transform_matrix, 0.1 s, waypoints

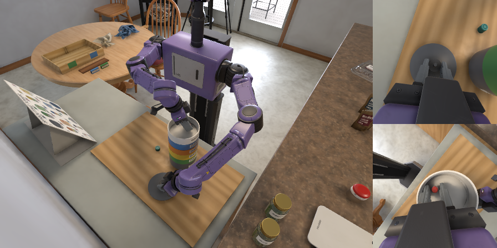R 426 208 225, -29 29 -91, 71 70 0, 26. L 626 227 45, 0 -62 -79, -100 0 0, 31. Base. Camera 930 533 878, -57 -38 -73, -57 82 2
right matrix: -0.640 0.709 -0.294 0.426 0.647 0.705 0.292 0.208 0.415 -0.003 -0.910 0.225; gripper: 0.026
left matrix: 0.000 -1.000 0.000 0.626 -0.786 0.000 -0.618 0.227 0.618 0.000 -0.786 0.045; gripper: 0.031
base: 0.000 0.000 0.000

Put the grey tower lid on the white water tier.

right matrix: -0.644 0.711 -0.284 0.427 0.650 0.703 0.287 0.209 0.404 0.001 -0.915 0.239
left matrix: -0.005 -1.000 -0.006 0.627 -0.791 0.008 -0.612 0.227 0.612 0.002 -0.791 0.060; gripper: 0.021
